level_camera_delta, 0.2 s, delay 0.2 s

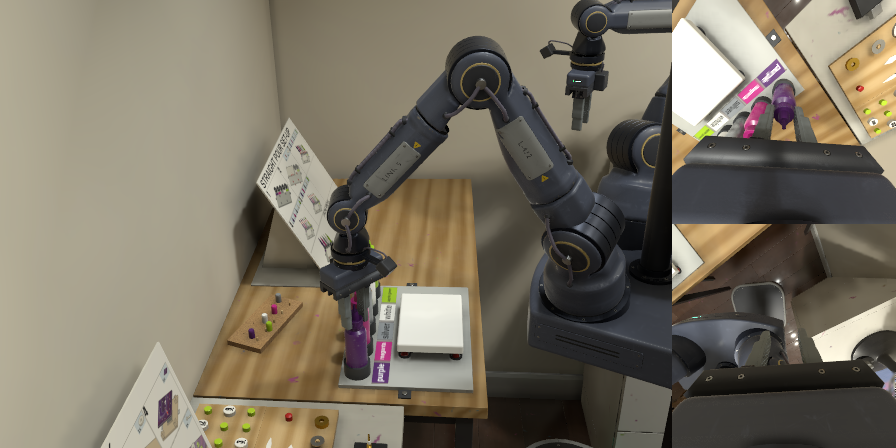R 498 619 1560, 0 100 0, 53 0 85, 39. L -11 814 1140, 1 100 -1, -78 0 -62, 28. Base. Camera 951, -3 48 88, 100 6 0

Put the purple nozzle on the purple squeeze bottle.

R501500500500500500500 L501509500500569500473 B500500500
